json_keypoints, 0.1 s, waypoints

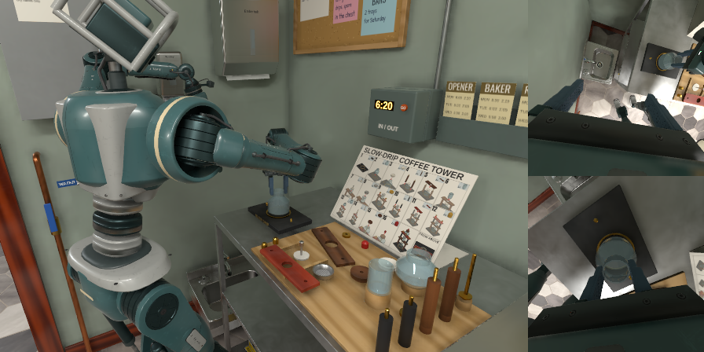R 536 -103 114, 2 1 -100, 77 -64 0, 43. L 512 226 349, 24 -19 -95, -40 -91 8, 110. Base. Camera -385 -722 566, 76 56 -33, 59 -81 -2
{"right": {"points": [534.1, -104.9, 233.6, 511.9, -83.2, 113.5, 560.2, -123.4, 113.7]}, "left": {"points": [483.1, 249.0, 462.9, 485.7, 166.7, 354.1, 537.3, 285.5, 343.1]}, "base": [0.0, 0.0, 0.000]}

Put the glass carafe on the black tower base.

{"right": {"points": [535.0, -103.6, 225.2, 515.9, -86.4, 105.1, 556.0, -119.8, 105.3]}, "left": {"points": [482.5, 250.0, 462.5, 485.3, 166.8, 354.4, 536.4, 285.7, 342.3]}, "base": [0.3, 0.2, 0.000]}
